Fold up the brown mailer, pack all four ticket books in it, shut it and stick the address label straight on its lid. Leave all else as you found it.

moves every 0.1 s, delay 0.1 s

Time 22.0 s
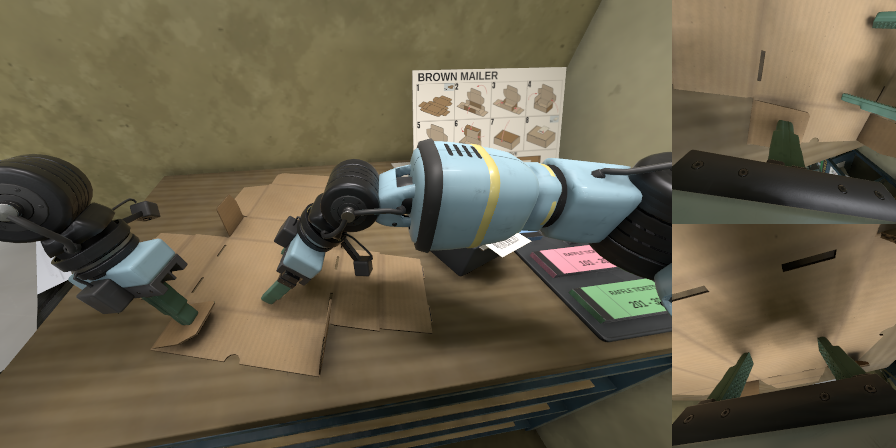C540 R475587315443582509486501401090e580536291 L448585292534594495593466486000e366535251 E499540

L501503501500499500500
L500488501499494503500
L500473501497488507500e506482506
L499469501495481508500e507478506
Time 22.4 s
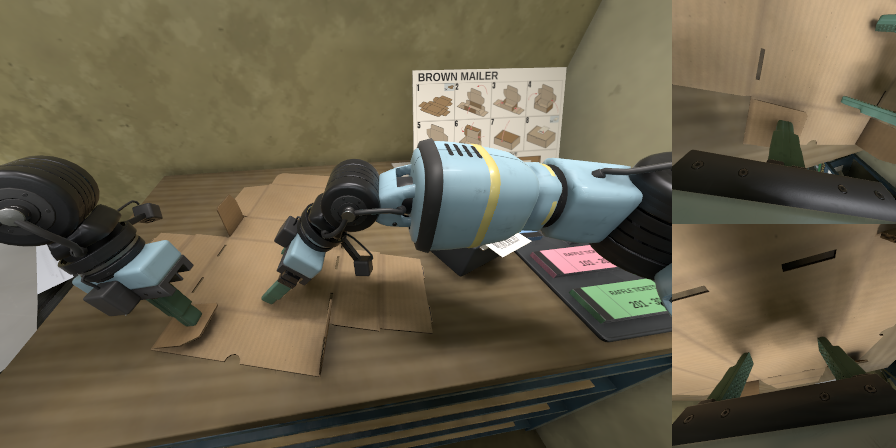C540 R475587315443582509486501401090e580536291 L449583292531595496595469492000e367535252 E499540

L497473502495475508540e506480504
L494479503495472507540e506481502
L494483503495471506540
L493485503495470506540
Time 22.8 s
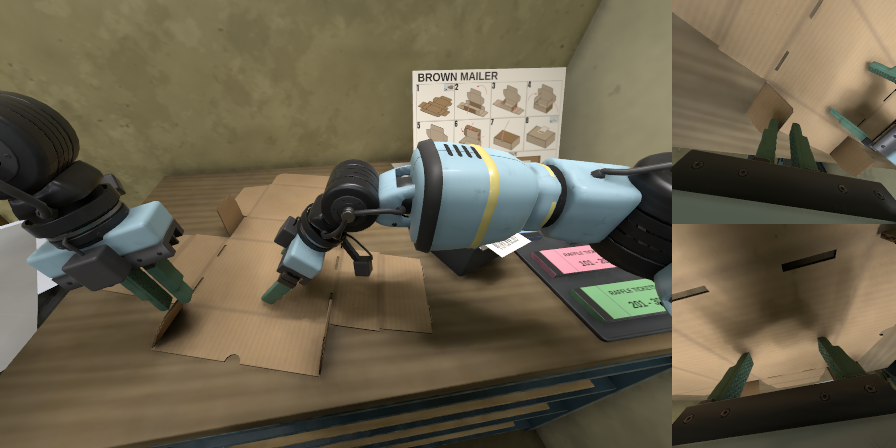C540 R475587315443582509486501401090e580536291 L448572292520598499594481530025e370526254 E499540

L493486503495470506540
L492489503495470506540
L491493503496469506540e502499503
L489498503497469506529e501499501
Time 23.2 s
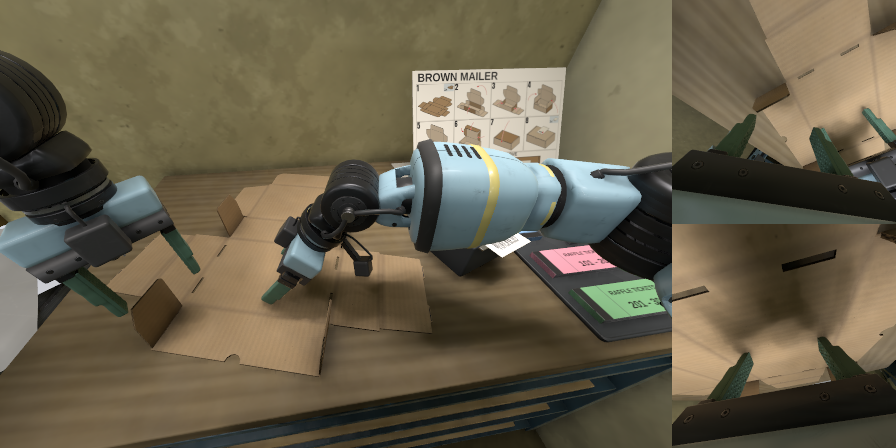C540 R475587315443582509486501401090e580536291 L444566293511599499572492569083e372521255 E499540

L487502504498470505500
L486504504499470505500
L486505504499470505500
L489505503499477504500
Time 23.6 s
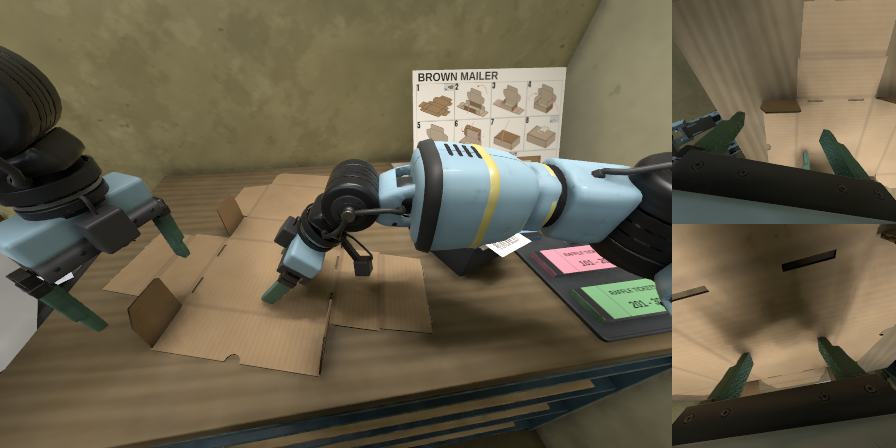C540 R475587315443582509486501401090e580536291 L439567294503600500534499594104e372521254 E499540

L492503502500485502500
L496502502500493501500
hold
L500501502500500500500
